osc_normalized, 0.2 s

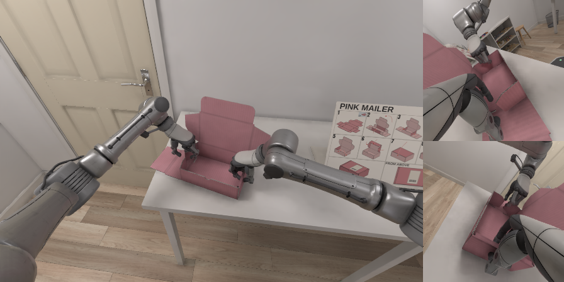R 599 -37 43, -1 -4 -100, 39 92 -4, 1, tips 17 35 122, 20 56 120, 7 49 65, -11 47 60. L 676 189 49, 0 -4 -100, 11 99 -4, 22, tips 15 -24 122, 17 -77 124, 7 -47 80, -11 -43 72. Base. Camera 136 11 644, 73 10 -67, 13 -99 0

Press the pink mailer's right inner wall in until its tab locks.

[0.000, 0.000, 0.000, 0.000, 0.000, 0.000, 1.00, 0.000, 0.000, 0.000, 0.000, 0.000, 0.000, 0.000, 0.000, 0.000, 0.000, 0.000, 0.000, 0.080, -0.023, -0.006, 0.021, -0.049, 0.052, 0.63, 0.000, -0.019, 0.000, 0.002, 0.019, 0.000, 0.000, 0.000, 0.000, 0.000, 0.000, 0.000, 0.000, 0.000, 0.000]
